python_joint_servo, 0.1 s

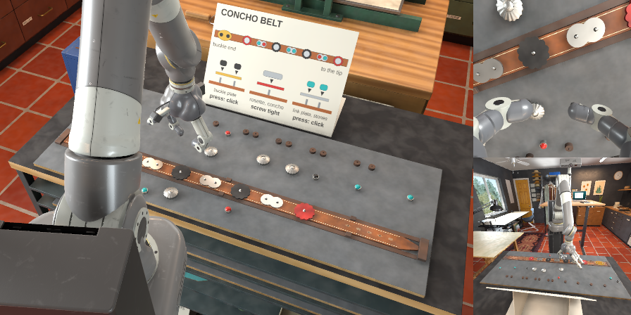R joints 6 32 1 115 -11 37 -63, 542 -41 82, 0 0 -100, 65 76 0, 41, tips 0 -35 159, 30 119 162, 0 29 160, -30 120 161. Torso joints 830. Base. Camera -344 -231 958, 69 5 -73, 7 -100 1
arm.servo_j([0.103, 0.565, 0.022, 2.015, -0.189, 0.651, -1.094])
arm.gripper.move(0.041)
arm.move_thumb(0.000, -0.035, 0.159)
arm.move_index(0.030, 0.119, 0.162)
arm.move_middle(0.000, 0.029, 0.160)
arm.move_ring(-0.030, 0.120, 0.161)
torso.move(0.830)
base.move(0.000, 0.000, 0.000)

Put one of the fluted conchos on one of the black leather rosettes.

arm.servo_j([0.113, 0.572, 0.011, 1.999, -0.181, 0.663, -1.082])
arm.gripper.move(0.039)
arm.move_thumb(0.000, -0.033, 0.157)
arm.move_index(0.030, 0.124, 0.158)
arm.move_middle(0.000, 0.030, 0.160)
arm.move_ring(-0.030, 0.126, 0.156)
